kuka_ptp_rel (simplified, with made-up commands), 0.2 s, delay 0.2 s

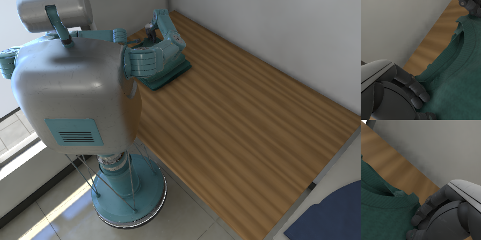R joints 65 20 -51 51 64 -57 -23, 654 -172 844, -3 -2 -100, 76 65 -4, 8, tips 16 34 124, 21 56 124, 5 57 124. L joints 76 -1 -93 76 37 -93 108, 511 -32 844, -5 -2 -100, -89 -46 5, 18, tips 15 -30 124, 22 -63 125, 4 -63 125. Torso joints 302. Base. Camera -694 -447 1888, 59 7 -80, 4 -100 -6

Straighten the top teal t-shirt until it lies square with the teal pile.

R: PTP_REL {A1 0.07, A2 -0.06, A3 0.02, A4 -0.15, A5 0.04, A6 -0.01, A7 -0.09}
R: GRIP(9.6)
L: GRIP(18.4)
